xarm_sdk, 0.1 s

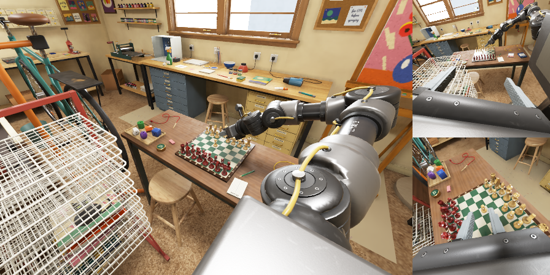R 426 -666 139, 73 -24 -64, -31 -95 0, 32. L 369 102 417, 15 -93 -33, -92 -1 -39, 110. Camera 102 -71 604, 48 -65 -59, -81 -59 0
right.set_servo_cartesian([425.5, -666.2, 139.5, -179.9, -50.5, -18.2])
right.set_gripper_position(250)
left.set_servo_cartesian([368.8, 101.6, 416.9, -130.7, -59.4, -134.4])
left.set_gripper_position(850)

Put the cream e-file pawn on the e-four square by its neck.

finish()
